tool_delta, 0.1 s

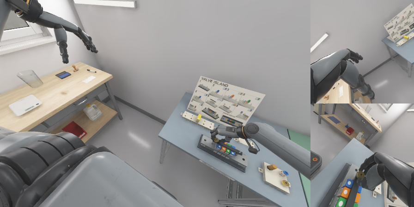R 379 613 268, 1 100 0, -81 0 59, 19, tips 16 30 123, 25 67 125, 6 64 123, -13 41 60. L -295 167 420, 0 100 0, -51 0 -86, 96, tips 17 13 122, 29 -106 123, 6 -107 125, -18 -107 121. Base. Camera 720, 0 73 68, 100 0 0

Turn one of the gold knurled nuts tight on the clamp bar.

R501500499499499502502t500498500i500500500m500500500r500500501 L499500500
